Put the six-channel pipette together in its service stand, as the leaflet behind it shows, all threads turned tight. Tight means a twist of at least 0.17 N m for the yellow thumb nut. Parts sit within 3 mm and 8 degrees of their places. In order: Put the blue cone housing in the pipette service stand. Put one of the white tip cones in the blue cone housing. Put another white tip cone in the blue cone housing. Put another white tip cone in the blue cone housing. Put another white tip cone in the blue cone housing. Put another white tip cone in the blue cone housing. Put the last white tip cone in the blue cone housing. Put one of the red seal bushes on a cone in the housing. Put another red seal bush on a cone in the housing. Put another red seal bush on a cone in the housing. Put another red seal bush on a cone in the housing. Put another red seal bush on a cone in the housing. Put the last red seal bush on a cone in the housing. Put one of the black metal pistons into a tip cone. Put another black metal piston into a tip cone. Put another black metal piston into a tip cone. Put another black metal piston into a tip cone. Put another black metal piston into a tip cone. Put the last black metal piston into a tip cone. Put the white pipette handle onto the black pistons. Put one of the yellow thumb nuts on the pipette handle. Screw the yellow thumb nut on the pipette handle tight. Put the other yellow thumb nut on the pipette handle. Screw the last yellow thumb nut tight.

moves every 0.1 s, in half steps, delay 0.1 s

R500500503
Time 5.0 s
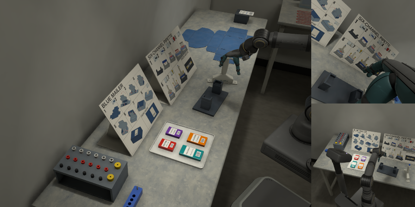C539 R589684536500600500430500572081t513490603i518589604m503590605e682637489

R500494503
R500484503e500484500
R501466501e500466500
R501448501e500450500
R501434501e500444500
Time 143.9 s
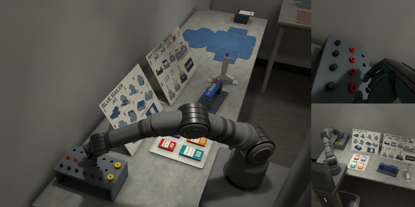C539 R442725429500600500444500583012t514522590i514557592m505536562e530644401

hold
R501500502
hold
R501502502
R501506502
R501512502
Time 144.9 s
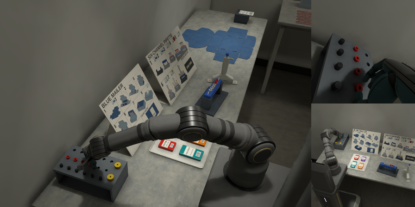C539 R442728428500600500444500583012t514522590i514557592m505536562e528646400

hold
Ri501495500
Ri501495500
Rt500501499i500495500
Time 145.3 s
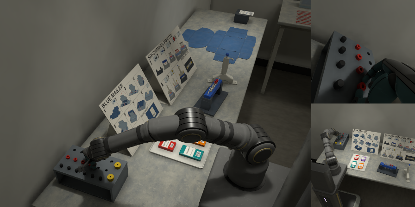C539 R442730428500600500444500583006t514526591i515552592m505536562e528647400

Rt500499499i500499500
Rt500500499i500498499
Rt501503498i501496498m500500498
Rt501506497i501495497m500500497
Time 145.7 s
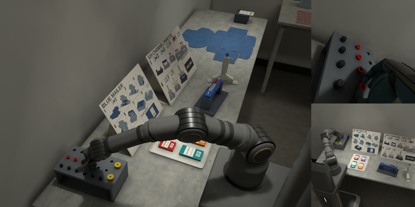C539 R442730428500600500444500583005t514526590i515550591m505536562e528647400

hold
Rt501507498i501493498m500500497
hold
Rt500506498i501493497m500500497
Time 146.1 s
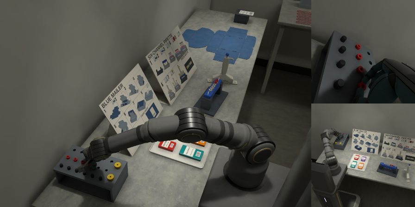C539 R442730429500600500444500583003t515527590i515549591m505536558e528647400

R503500501
Rm500500497
hold
hold
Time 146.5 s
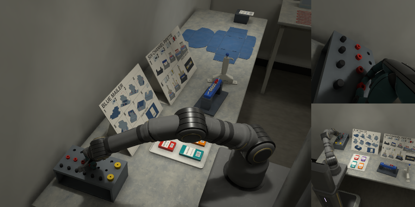C539 R442730429500600500444500583003t515527590i515549592m505536555e528647400

R503482501m500501498
R506460504
R516432515498498501500
R534414532497496499500
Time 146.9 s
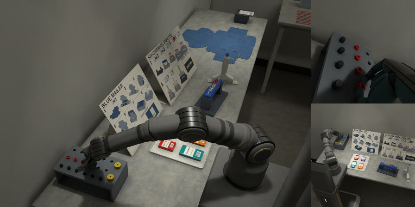C539 R442726429500600500444500583004t515527590i515549592m505537553e530644401

R555414556497494499500
R574424572497492497500
R590440586496492495500
R597454594495492493500
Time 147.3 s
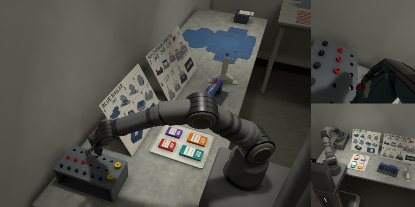C539 R451713437501600498441502581004t515527590i515549592m505537553e540631406

R601466597495492493500
R603476598495490493500
R603484598495490493500
R604490600493490494500
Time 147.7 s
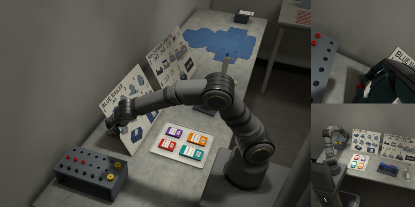C539 R467708453504600496437506577004t515527590i515549592m505537553e551622414

R604494600495492493500
R604496600495492493500
R604498600496492495500
R604500600496490495500
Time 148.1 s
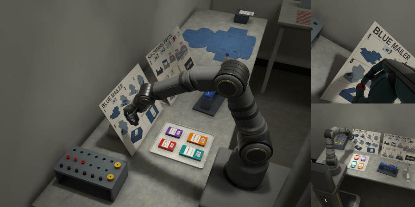C539 R484707469508599493433510574004t515527590i515549592m505537553e560618421

R606500599498490494500
R604500600499490496500
R606502599499490498500
R604502600499490498500
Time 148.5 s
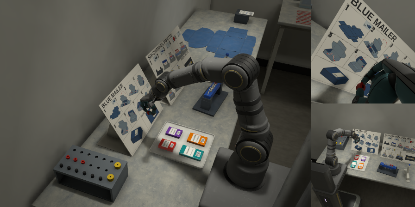C539 R501707485510599492430513570004t515527590i515549592m505537553e566617427

R606504599502490499500
R606506599502490499500
R606506599504490500500
R606506599505490502500
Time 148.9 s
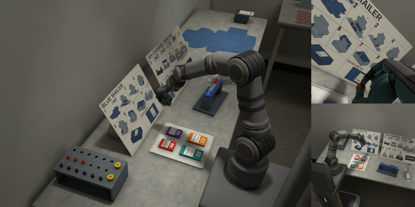C539 R518708501511599493426513566004t515527590i515549592m505537553e571618434

R606508599505490502500
R606506599506490504500
R605508597506490504500
R605508597508490505500
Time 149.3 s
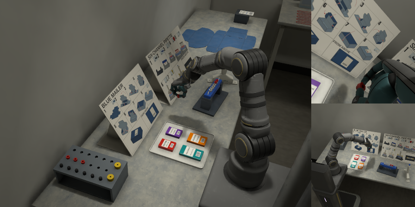C539 R535709517509599496423510563004t515527590i515549592m505537553e576621443

R605510597508490505500
R605512597509490507500
R605512597507490508500
R605514597507490508500
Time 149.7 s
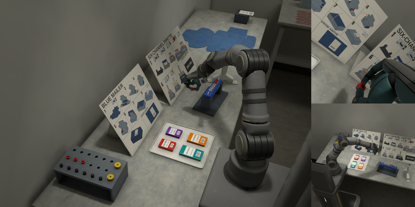C539 R551711533506600500419504558004t515527590i515549592m505537553e583627453

R605514597507492506500t500505498i501493495
R605516595507492506500
R601520592507492506500
R595526586506492504500
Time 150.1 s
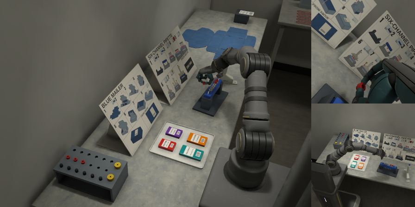C539 R568713549501600504416499554004t514527590i515549591m505537553e591639465

R578534571505492502500
R558538553
R534530532503496501500
R517516517
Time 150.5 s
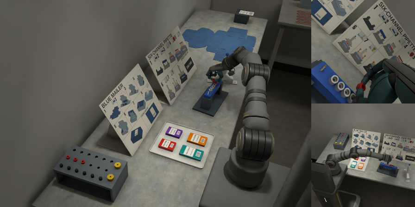C539 R580718561500600506414497550004t514526590i515549591m505537553e595655473

hold
hold
hold
hold
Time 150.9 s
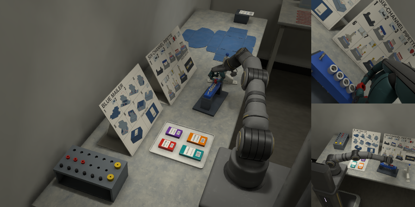C539 R582720562499600506413496550004t514526590i515549591m505537553e596657473

R497502499499500496500
R495506498496500489500
R495510498493500481500
R494512496491500476500
R494512496491500476500
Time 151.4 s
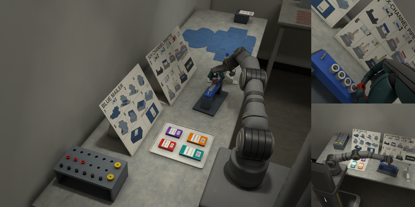C539 R582721562507600503413505550004t514526590i515549591m505537553e593657474

R495512498493500481500
R496510500
R496508501
R493504503
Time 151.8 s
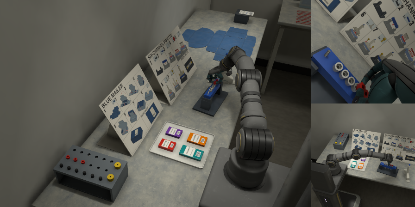C539 R581723561515599500414513549004t514526590i515549591m505537553e590659475

R494502502502500506500
R498502501506500511500
R501504497511500517500
R503504497515500522500
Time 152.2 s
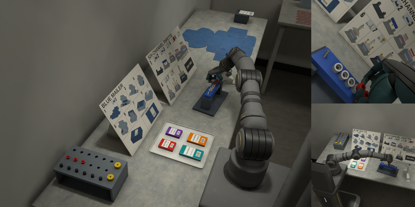C539 R581724562511599502414508550004t514526590i515549591m505537553e592658474

R503502497515500522500
R503502497512500519500
R501500497507500512500
hold
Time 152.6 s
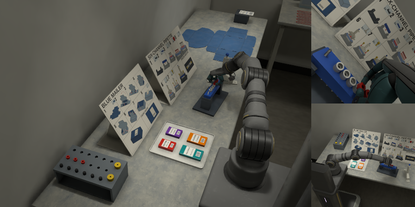C539 R581724562500600509413495550004t514526590i515549591m505537553e596655473

hold
hold
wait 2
R497500499
hold
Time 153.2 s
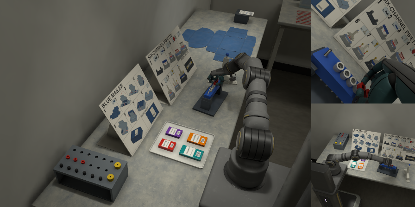C539 R581724561498600510414494550004t514526590i515549591m505537553e597655473

hold
R497500499
Rt501503499i501496498
Rt500500501i500499500
Rt500499500i500501500
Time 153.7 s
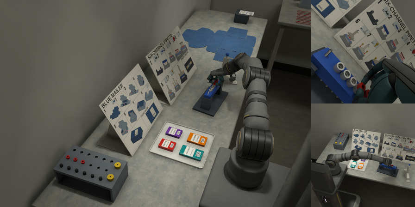C539 R581724561498600510414494550004t515526590i515549591m505537553e597655472

Rt500498500i500502500
Rt500497500i500502500
Rt500497500i500503499
R498492501t499497500i499505500m500499504
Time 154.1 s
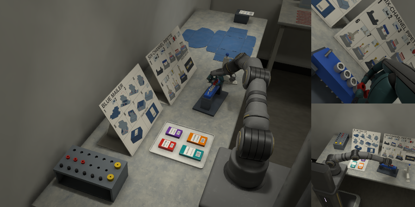C539 R581724561498600509413494550008t515524590i515551591m505537553e597655472

R497480499t500499500i499505500m500500505
R488466490500498500500m500500505
R470456471500494500500m500500505
R444456448500490500500m500500505
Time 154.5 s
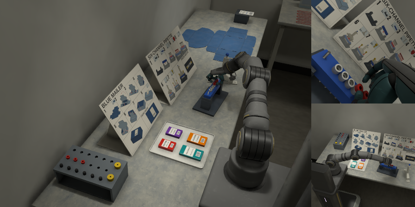C539 R580721561498600510413494549012t514522590i514556591m505537558e596651471

R423464427498488501500
R407476411498486501500m500500502
R399484403497484499500
R395490399497484499500
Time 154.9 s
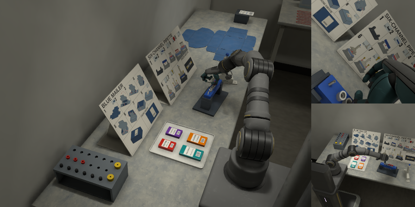C539 R568716549497600509410494544012t515522590i514557591m505537562e593638463

R397494398497484499500
R397498398496484500500
R397498398496484500500
R397498398496484500500
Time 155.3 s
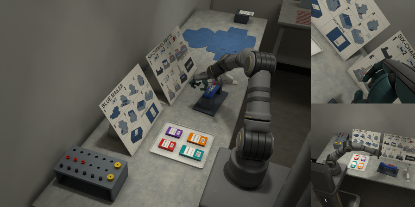C539 R552715533497600508407495536012t515522590i514557591m505536562e588628455

R397498398497484499500
R397498398497484499500
R397500398497484499500
R397500398497484499500
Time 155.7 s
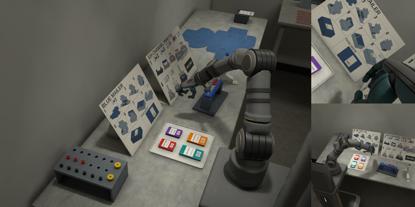C539 R535715516497600506404496527012t515522590i514557591m505536562e584623448

R396500400497484499500
R396498400497484499500
R396500400497484499500
R396500400497484499500
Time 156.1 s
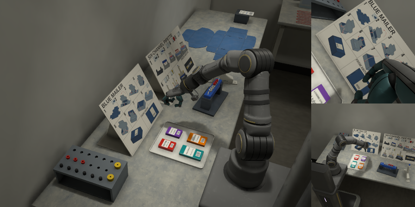C539 R518715499498600505402497519012t515522590i514557591m505536562e579620443

R396500400498484501500
R395500403498484501500
R395502403497484499500
R393502404497484499500
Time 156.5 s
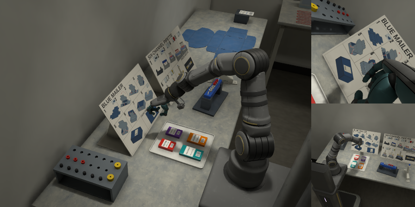C539 R502715483498600504401497510012t515522590i514557591m505536562e573620440

R393502404497484499500
R391502404498484501500
R391502404498484501500
R390502407497486499500
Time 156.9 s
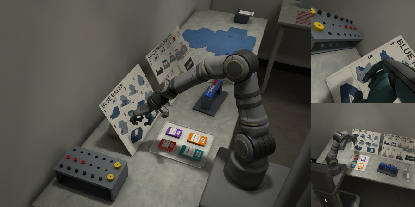C539 R484715467498600502400498501012t515522590i514557591m505536562e565621439

R389504410497486499500
R386506413497484499500
R383510416500484500500
R380512421500484500500
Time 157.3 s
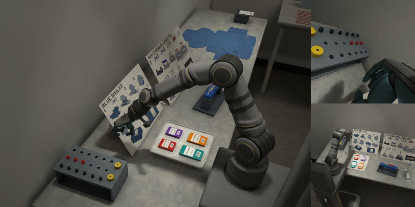C539 R466716452499600501400499492012t515522590i514557591m505536562e552626436

R377514425500486500500
R379518430498486501500
R385524434498486501500
R400530444500488500500
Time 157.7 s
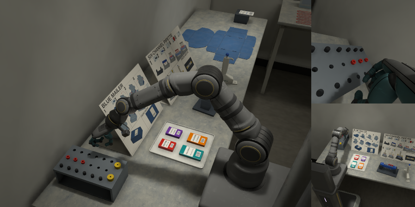C539 R447719440500600500401500484012t515522590i514557591m505536562e538636431

R418536454500490500500
R442534466500492500500
hold
hold
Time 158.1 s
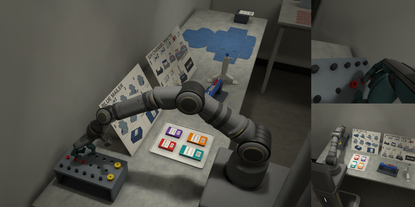C539 R434724432501600500402501478012t515522590i514557591m505536562e529647428

hold
hold
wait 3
R501498504
hold
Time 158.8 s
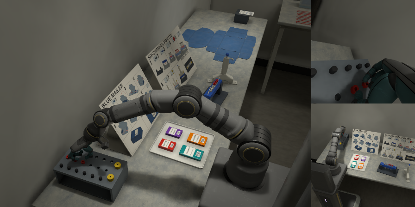C539 R433725432500600500402500478012t515522590i514557591m505536562e529647428

hold
hold
R502502499
R502508499
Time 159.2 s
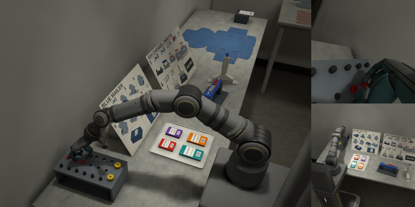C539 R433725432500600500402500478012t515522590i514557591m505536562e529647428

R502518499
R502524499
R503524501
R501518502t500503500i500498500
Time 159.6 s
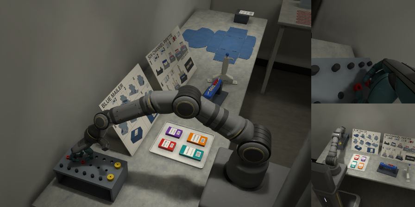C539 R433728432500600500403500478012t515522590i514557591m505536562e528649429

Rt500505500i500496500
Ri500496500
Ri500495500
Ri500495500
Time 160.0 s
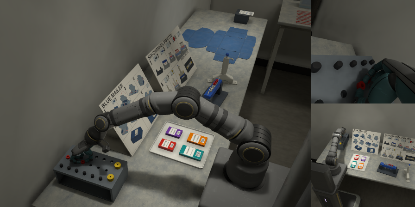C539 R433730432500600500402500478005t515527590i515552591m505536562e528649429

Rt500501500i501495500
Rt500499499i500499499
Rt500502498i500498498m500500498
Rt501505497i501496497m500500497
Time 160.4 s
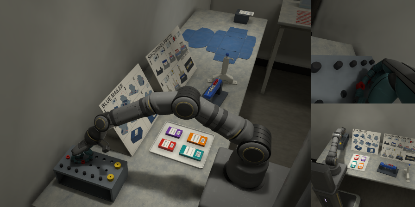C539 R433730432500600500402500478005t514526590i515550591m505537562e528649429

hold
Rt501506498i501494498m500500497
R502490499
R503474501m500500497
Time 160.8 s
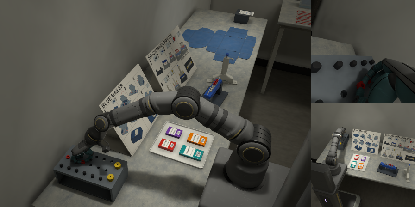C539 R433729432500600500402500478003t515527589i515549591m505537558e528649429

R512452508500502500500t501506498
R529432521500506500500t501507498i501493497m500500497
R555424539500510500500
R581430555500512500500e567414507
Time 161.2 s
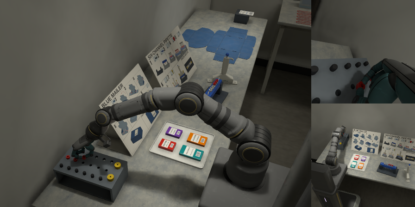C539 R437720434500600500402500480003t515528590i515549592m505537555e533642429

R599444569501514502500m500501498
R611458578501516502500
R616468580500516500500
R620476581500514500500
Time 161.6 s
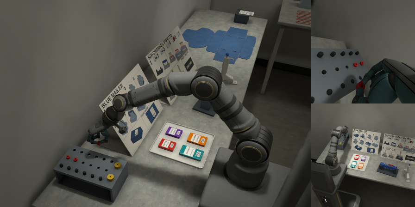C539 R453712446499600500401499489003t515528590i515549592m505538553e546629432

R620478581500514500500
R620482581502514499500
R619482581502516499500
R617484582502516499500
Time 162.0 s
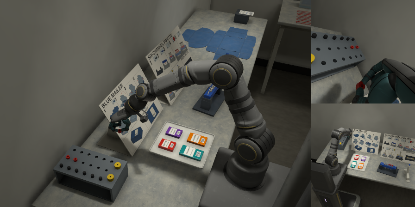C539 R473709459498600501400498497003t515528590i515549592m505538553e560621434

R617486584500516500500
R615488585499516498500
R615490585500514500500
R614492587502514499500
